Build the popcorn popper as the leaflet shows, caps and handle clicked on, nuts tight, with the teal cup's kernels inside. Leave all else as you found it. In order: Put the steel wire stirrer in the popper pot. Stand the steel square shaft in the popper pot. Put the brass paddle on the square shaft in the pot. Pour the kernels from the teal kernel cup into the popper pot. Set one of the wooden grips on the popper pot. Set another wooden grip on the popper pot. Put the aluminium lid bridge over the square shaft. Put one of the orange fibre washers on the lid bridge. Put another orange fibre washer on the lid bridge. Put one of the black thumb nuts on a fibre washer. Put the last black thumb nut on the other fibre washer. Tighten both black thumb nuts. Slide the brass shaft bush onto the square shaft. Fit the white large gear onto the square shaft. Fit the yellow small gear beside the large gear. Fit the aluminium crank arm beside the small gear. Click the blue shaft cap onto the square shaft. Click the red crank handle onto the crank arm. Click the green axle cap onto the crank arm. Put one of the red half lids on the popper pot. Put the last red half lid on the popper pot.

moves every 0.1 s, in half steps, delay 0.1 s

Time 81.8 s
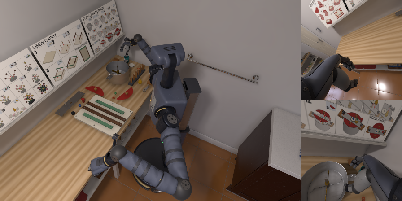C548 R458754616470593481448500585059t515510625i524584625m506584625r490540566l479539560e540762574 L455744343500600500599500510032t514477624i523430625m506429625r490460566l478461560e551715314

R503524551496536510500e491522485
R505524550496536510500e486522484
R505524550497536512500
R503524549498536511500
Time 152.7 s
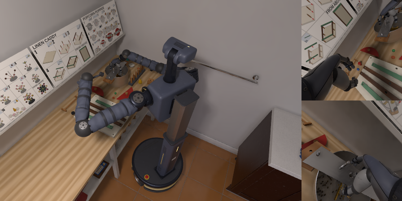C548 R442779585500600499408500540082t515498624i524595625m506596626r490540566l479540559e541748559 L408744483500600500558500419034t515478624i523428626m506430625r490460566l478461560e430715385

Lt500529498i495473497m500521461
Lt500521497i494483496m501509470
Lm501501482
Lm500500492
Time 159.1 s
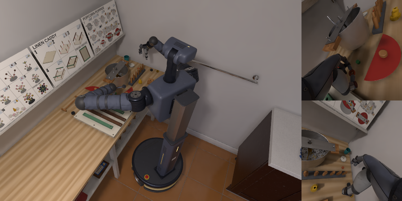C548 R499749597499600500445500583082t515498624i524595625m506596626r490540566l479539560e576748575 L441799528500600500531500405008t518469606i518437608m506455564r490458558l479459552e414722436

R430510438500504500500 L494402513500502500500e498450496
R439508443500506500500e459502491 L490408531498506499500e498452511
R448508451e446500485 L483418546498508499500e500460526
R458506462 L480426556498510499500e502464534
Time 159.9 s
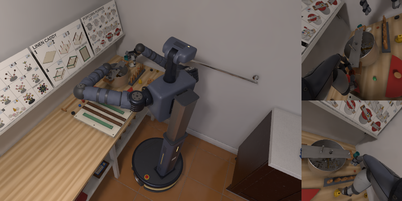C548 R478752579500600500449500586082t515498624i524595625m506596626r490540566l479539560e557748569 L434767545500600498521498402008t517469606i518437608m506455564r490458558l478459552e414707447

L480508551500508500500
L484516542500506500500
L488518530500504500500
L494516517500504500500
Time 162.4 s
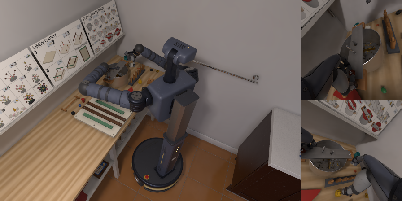C548 R478752578500600500449500586082t515498624i524595625m506596626r490540566l479539560e557748569 L430781556501600496514496401008t518470607i518437608m506455564r490458557l478459552e416714457

L500500500t500504501i500497500
Lt499505500i499496500
Lt499505500i499494500m500501504r500501504l500501503
Lt499503499m500501507
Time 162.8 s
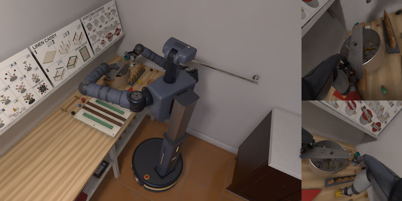C548 R478752578500600500449500586082t515498624i524595625m506596626r490540566l479539560e557748569 L430781556501600497514496401014t518474607i517434608m506455564r490458557l478459552e416714457

Lm500501507
Lm500500505r500502504l501502503
Lm500500503l501502503
Lm500500502r500501503
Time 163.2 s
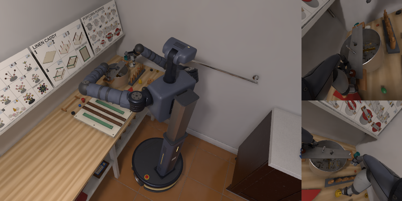C548 R478752578500600500449500586082t515498624i524595625m506596626r490540566l479539560e557748569 L430781556501600497514496401019t517477606i517429608m506457572r490459562l478461556e416714457

Lr500500502l500500502
hold
Lr500499501l500499501
L500498500l500499501
L500486500
L500472500
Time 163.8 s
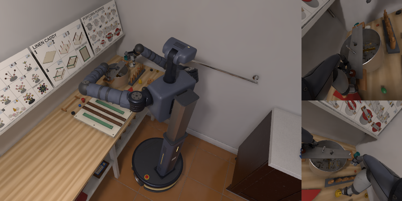C548 R478752578500600500449500586082t515498624i524595625m506596626r490540566l479539560e557748569 L430781556501600497514496401019t517477606i517429608m506457574r490460566l478461559e416714457

L501456498e499476497
L501444498t500501500i500499499e500468496
L502438501
L500442500
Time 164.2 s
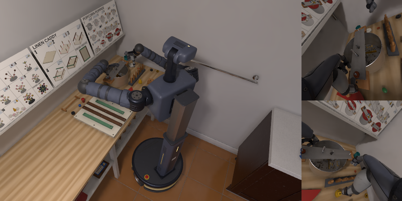C548 R478752578500600500449500586082t515498624i524595625m506596626r490540566l479539560e557748569 L430770556501600497514497401020t517477606i517429608m506457574r490460566l478461560e416708456

L499446502
L500460500
L500470500
L500482500
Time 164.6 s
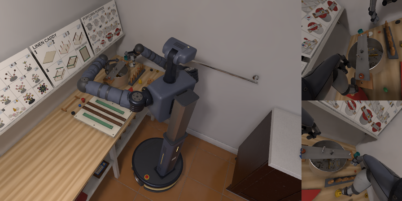C548 R478752578500600500449500586082t515498624i524595625m506596626r490540566l479539560e557748569 L430760557501600497514497401020t517478606i517428607m506457574r490460566l478461560e416705455

L500492500
hold
hold
hold
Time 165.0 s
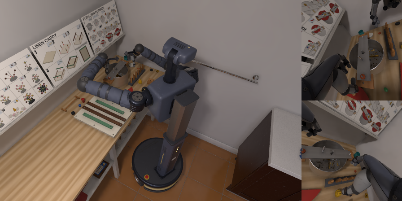C548 R478752578500600500449500586082t515498624i524595625m506596626r490540566l479539560e557748569 L430758556501600497514496401020t517478606i517428607m506457574r490460566l478461560e416704455

B500500496
B500500486
B500500472
R503500502 L505500503 B500500457
R505500503 B500500445
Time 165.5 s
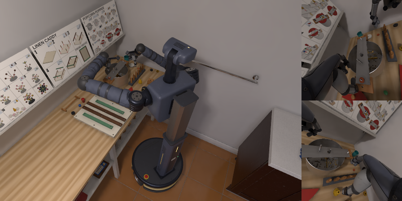C548 R484752582500600500454500589082t515498624i524595625m506596626r490540566l479539560e565748569 L435759563501600497508497400020t517478606i517428607m506457574r490460566l478461560e417704465

B500500435
L503498502 B500500429
R503500499 B500500426
B500500426
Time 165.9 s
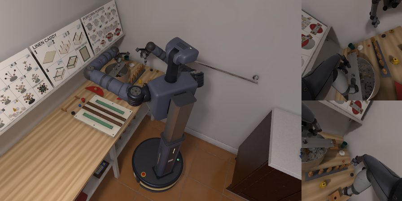C548 R511752593500600500472500596082t515498624i524595625m506596626r490540566l479539560e589748563 L460758584500600496488496401020t517478606i517428607m506457574r490460566l478461560e423704493

B500500430
B500500437
R498498499 B500500446
L497500498 B500500458
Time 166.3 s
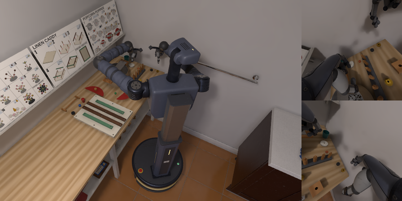C548 R541752598499600500492500600082t515498624i524595625m506596626r490540566l479539560e609748554 L488758600499600496469496405020t517478606i517428607m506457574r490460566l478461560e433704517

B500500472
R497500498 B500500487
R494500499 L495500497
hold
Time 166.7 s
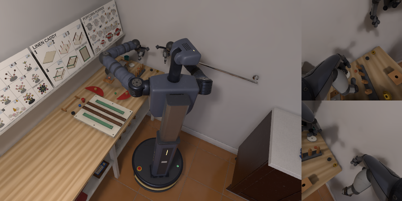C548 R551752599499600500499500600082t515498624i524595625m506596626r490540566l479539560e614748551 L499758604499600497462496408020t517478606i517428607m506457574r490460566l478461560e436704523

hold
hold
hold
L497494512
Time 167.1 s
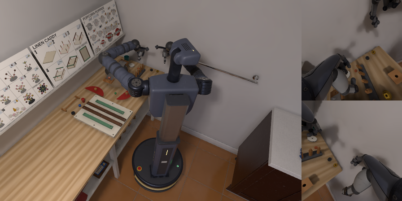C548 R550752599500600500499500600082t515498624i524595625m506596626r490540566l479539560e614748551 L498758604499600497462497407020t517478606i517428607m506457574r490460566l478461560e436704523

L493488526500502500500
L489488545503504499500
L484492561503506499500
L482502571503506499500
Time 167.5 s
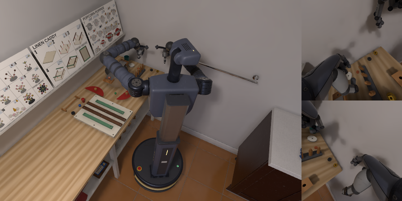C548 R550752599500600500499500600082t515498624i524595625m506596626r490540566l479539560e614748551 L496757609499600497461497408020t517478606i517428607m506457574r490460566l478461560e438705525

L481514573503504499500
L483542565503504499500
L485568554503504499500e538538533
L488590542e534542525
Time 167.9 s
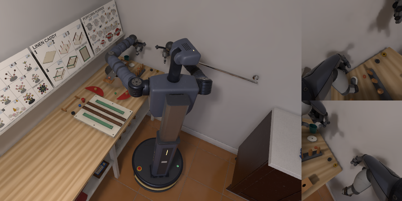C548 R550752599500600500499500600082t515498624i524595625m506596626r490540566l479539560e614748551 L492762625500600498457498410020t517478606i517428607m506457574r490460566l478461560e448712534

L490598531502502501500
L494600522502502501500
L497596517
L498586511
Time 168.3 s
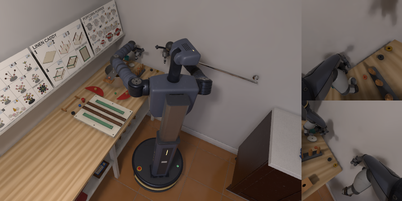C548 R550752599500600500499500600082t515498624i524595625m506596626r490540566l479539560e614748551 L491780631500600499456499410020t517478606i517428607m506457574r490460566l478461560e453720537

L499576506
L498560503
L499548502502500501500
L499534502
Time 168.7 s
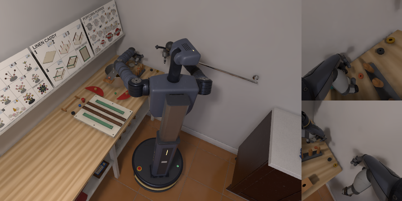C548 R550752599500600500499500600082t515498624i524595625m506596626r490540566l479539560e614748551 L490798633500600499456499410020t517478606i517428607m506457574r490460566l478461560e459732538

L501522498
L500510500
L500502500
hold
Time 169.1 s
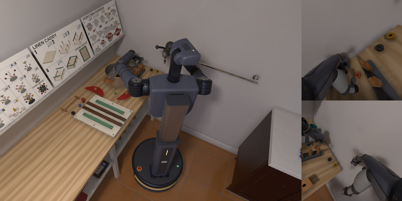C548 R550752599500600500499500600082t515498624i524595625m506596626r490540566l479539560e614748551 L490802633499600500456499410020t517478606i517428607m506457574r490460566l478461560e460734538

hold
L500510500
L500522500501502498500
L500534500
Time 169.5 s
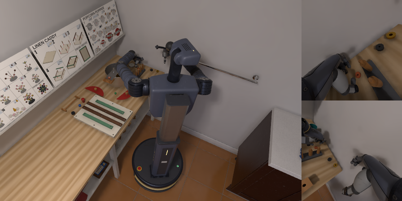C548 R550752599500600500499500600082t515498624i524595625m506596626r490540566l479539560e614748551 L490804633500600500455500411020t517478606i517428607m506457574r490460566l478461560e461735538

L500538500e518516502
L503538499
L500532500
L500522500t500497500i500502500m500500499l501500499
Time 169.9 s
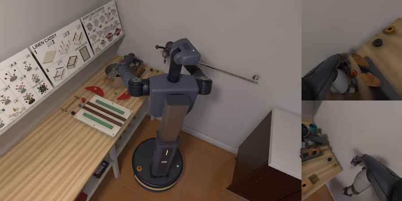C548 R550752599500600500499500600082t515498624i524595625m506596626r490540566l479539560e614748551 L490812633500600500455500411020t517478606i517428607m506457574r490460566l478461560e465739539

L498514499t500498500m500500501l501500500
L500506500t500498500m499500500
Lt500501500i500500501m500500501
Lt500499500i500502500m500500499l500500499
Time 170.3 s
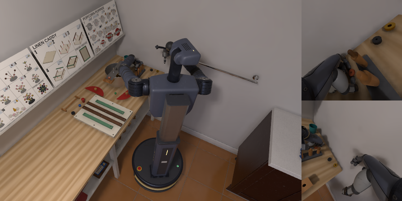C548 R550752599500600500499500600082t515498624i524595625m506596626r490540566l479539560e614748551 L490814633500600500455500411018t517476606i517430607m506457574r490460566l479461559e466740539

Lt500497499i500504499m500500497r500500497l500500497
hold
Lt500497499i500503499m500500497r500500497l501500497
Lt500497500i500502500m500500497r500500497
Li500502500m500500497l500499498
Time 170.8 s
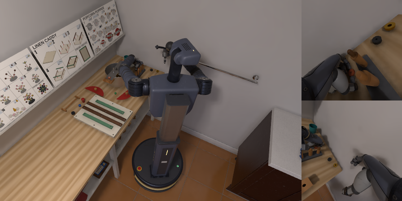C548 R550752599500600500499500600082t515498624i524595625m506596626r490540566l479539560e614748551 L490814633500600500455500411012t517472605i518434606m506457570r490460562l479461556e466740539

Lt501498500i500502500m500500497r500500497l500500498
Lt501498500i500502500m500500497l500499498
Lt501498500i501503500r500499498
Lt500497500i500503500m500499498l500499499
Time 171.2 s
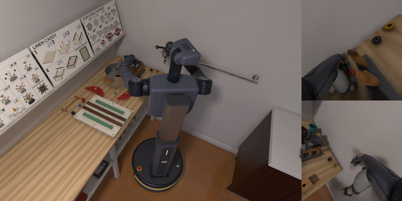C548 R550752599500600500499500600082t515498624i524595625m506596626r490540566l479539560e614748551 L490814633500600500455500411009t517471606i518436607m506457566r490460559l479460553e466740539

L500498500t500497499r500499499l500499499
L500488500t500496499i500503499r500499499
L500474500
L498456499500498500500i500504499
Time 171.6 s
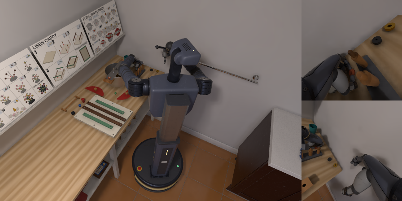C548 R550752599500600500499500600082t515498624i524595625m506596626r490540566l479539560e614748551 L490813633500600500455500411009t517470606i518436607m506456565r490458558l478459552e465740539

L495442497500496500500i501504499
L490428494500494500500
L484418492500490500500e454440491
L473408486497482501500
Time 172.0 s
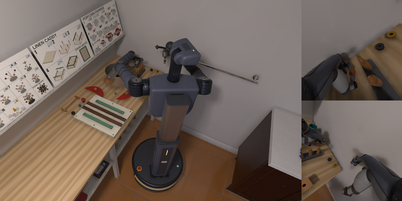C548 R550752599500600500499500600082t515498624i524595625m506596626r490540566l479539560e614748551 L489801633500600500457500410008t517470606i518437607m506456565r490458558l478459552e458733538

L463404480497474501500
L454406476497468501500
L447412475498466499500
L449422476498466499500
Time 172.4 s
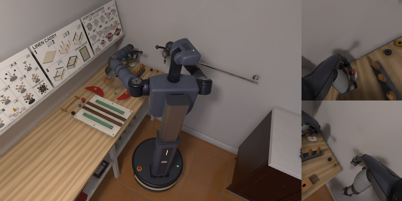C548 R550752599500600500499500600082t515498624i524595625m506596626r490540566l479539560e614748551 L480779629499600499477499403008t517470607i518437607m506456565r490458558l478459552e444715531

L455434477497468501500e473450476
L459454479497470501500
L460476480497472501500
L457496478497472501500
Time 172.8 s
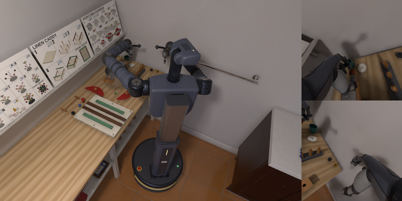C548 R550752599500600500499500600082t515498624i524595625m506596626r490540566l479539560e614748551 L470767624500600498501498400008t517470607i518437607m506456565r490458558l478459552e439708526

L454502479498470499500
L454506479498470499500
L460508480497472501500
L467510482497476501500
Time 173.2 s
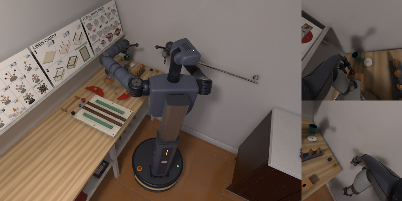C548 R550752599500600500499500600082t515498624i524595625m506596626r490540566l479539560e614748551 L461768619501600497522497403008t517470607i518437607m506456565r490458558l478459552e435707522

L472510485498480499500
L477510488500484500500
L480512490499488502500
L488514493499492502500
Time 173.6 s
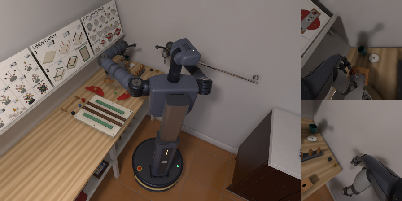C548 R550752599500600500499500600082t515498624i524595625m506596626r490540566l479539560e614748551 L455770616501600497536496407008t517470607i518437607m506456565r490458558l478459552e433708520

L493512496498494499500
L497508498
L498502499500500500500
L500500500
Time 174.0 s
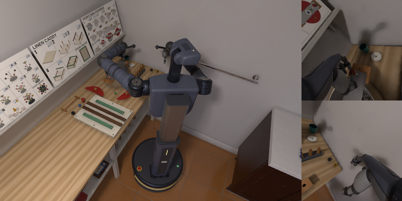C548 R550752599500600500499500600082t515498624i524595625m506596626r490540566l479539560e614748551 L454772615502600496539495408008t517470607i518437607m506456565r490458558l478459552e433708520

hold
hold
L502512501e502500501
L502522501e504502505
L500524500
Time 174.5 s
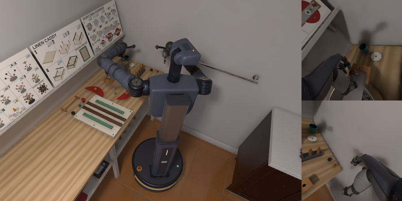C548 R550752599500600500499500600082t515498624i524595625m506596626r490540566l479539560e614748551 L454774616501600496539496408008t517470607i518437607m506456565r490458558l478459552e433709521

L500518500
L500510500503500499500
hold
L500500500500500500500
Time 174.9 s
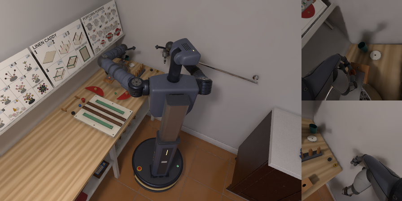C548 R550752599500600500499500600082t515498624i524595625m506596626r490540566l479539560e614748551 L454777616502600497539496408008t517470607i518437607m506456565r490458558l478459552e433710521

hold
hold
L500508500
L500518500
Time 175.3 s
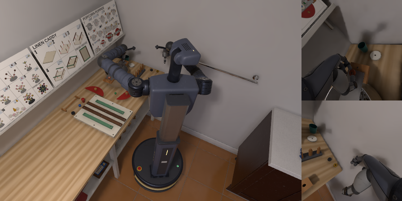C548 R550752599500600500499500600082t515498624i524595625m506596626r490540566l479539560e614748551 L454777616502600497539496408008t517470607i518437607m506456565r490458558l478459552e433710521

L500520500
L500514500
Lt500499500i500501500
Lt500501500i500499500
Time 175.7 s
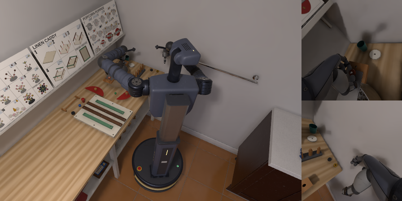C548 R550752599500600500499500600082t515498624i524595625m506596626r490540566l479539560e614748551 L454780616502600496539496408008t517470607i518437607m506456565r490458558l478459552e433711521

Lt500503500i500497500
Lt500504500i500496500
Lt499506501i499493500m500500502r500501502l500501501
Lt500505500m500501505l501502503
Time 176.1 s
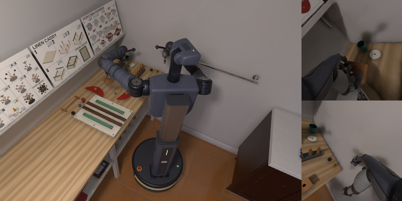C548 R550752599500600500499500600082t515498624i524595625m506596626r490540566l479539560e614748551 L454780616502600496539496408013t517473607i518435607m506456565r490458558l478459552e433711521

Lm500501507r500503504l501502503
Lt500501499m500500506l500501505
Lm500500504r500500502l500500504
Lr500500502
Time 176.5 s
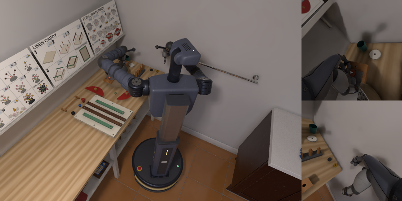C548 R550752599500600500499500600082t515498624i524595625m506596626r490540566l479539560e614748551 L454780616502600497539496408020t517478607i517429607m506457572r490461562l479461556e433711521

Lm500500501r500500502l500500502
Lr500500502
L500498500
L501486498r500499501
L499470494r500499501
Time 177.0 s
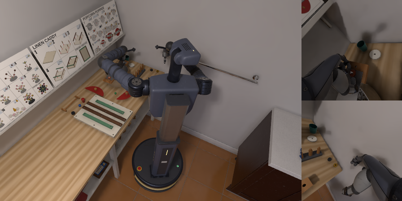C548 R550752599500600500499500600082t515498624i524595625m506596626r490540566l479539560e614748551 L454780616502600496539496408020t516477606i517429607m506456574r490461565l478461560e433711521

L497454482
L494444468
L492438448e467470454
L488436432502500501500e461468441
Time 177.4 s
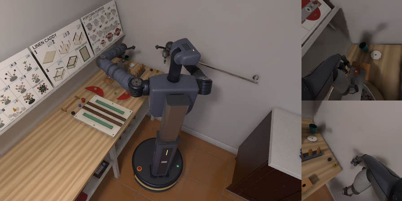C548 R550752599500600500499500600082t515498624i524595625m506596626r490540566l479539560e614748551 L453770611502600497539497408020t516477606i517429607m506456574r490460566l478461560e428706515

L486432423
L486432423
L486430423
L486432423500500500500
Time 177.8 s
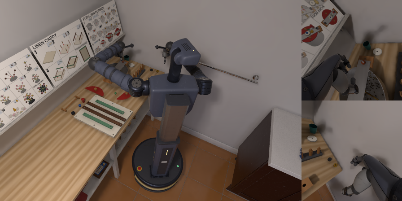C548 R550752599500600500499500600082t515498624i524595625m506596626r490540566l479539560e614748551 L450756595501600498539498408020t516477606i517429607m506456574r490460566l478461560e420702499

L488434424
L489438427
L490450433
L489468434499500502500
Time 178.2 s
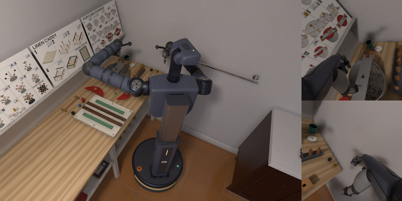C548 R550752599500600500499500600082t515498624i524595625m506596626r490540566l479539560e614748551 L447742579501600499539499408020t516477606i517429607m506456574r490460566l478461560e415703486

L487486426
L485500418500500500500
L486508421
L487512429500500500500
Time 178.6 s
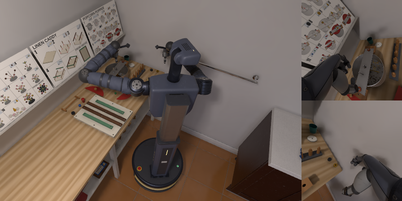C548 R550752599500600500499500600082t515498624i524595625m506596626r490540566l479539560e614748551 L444740563500600500539500408020t516477606i517429607m506456574r490460566l478461560e412709471

L491514445
L493516458
L495516474
L497514486
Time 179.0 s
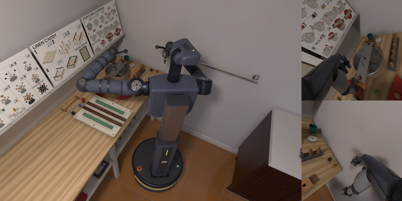C548 R550752599500600500499500600082t515498624i524595625m506596626r490540566l479539560e614748551 L442742553500600500539500408020t516477606i517429607m506456574r490460566l478461560e412713462

L499508494
L501504498
hold
hold
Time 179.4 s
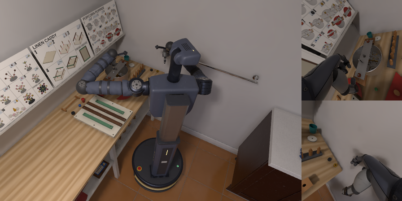C548 R550752599500600500499500600082t515498624i524595625m506596626r490540566l479539560e614748551 L442744551500600500539500408020t516477606i517429607m506456574r490460566l478461560e412714460

L500498500
B500500505
B500500515
B500500528
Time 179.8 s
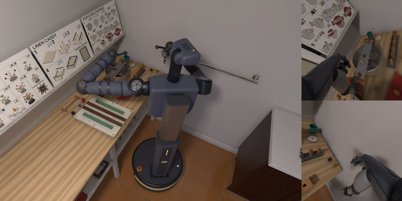C548 R548752599499600500497500600082t515498624i524595625m506596626r490540566l479539560e612748552 L441744549500600500541500409020t516477606i517429607m506456574r490460566l478461560e412714458

R497500498 L497500498 B500500539
B500500548
R497498498 L498500496 B500500557
R498498499 B500500564
